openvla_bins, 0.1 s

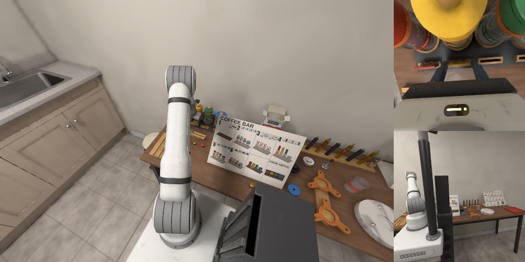R -16 -68 1043, 13 42 90, 92 29 -27, 60. Base. Head -66 47. Camera 757, 0 -68 -73

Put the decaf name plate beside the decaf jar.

125 126 116 125 128 129 138 128 128 128 128 128
